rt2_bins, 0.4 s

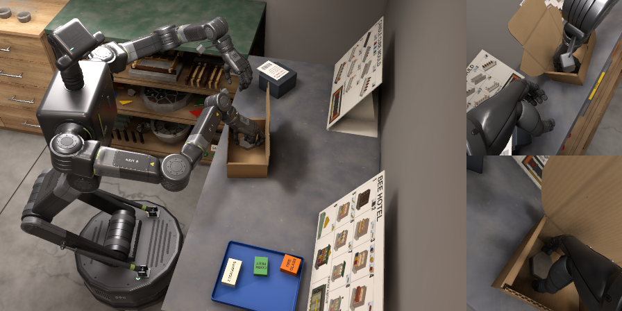R 574 44 18, 0 -5 -100, 100 0 0, 65, tips 14 6 124, 24 87 125, 6 86 125, -10 42 58, -22 41 53. L 526 236 135, 0 0 -100, -76 65 -1, 44, tips 15 -17 124, 21 -76 126, 4 -77 125, -12 -77 122, -28 -79 109. Base. Camera 573 -1115 1250, -3 66 -75, 100 3 -2

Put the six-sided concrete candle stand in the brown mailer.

0 128 128 137 128 128 128 73 128 128 128 128 129 128 128 128 128 128 128 131 129 127 131 128 128 128 128 128 128 138 128 128 128 128 128 128 128 128 128 128 128 128 128 128 128 128 128 128
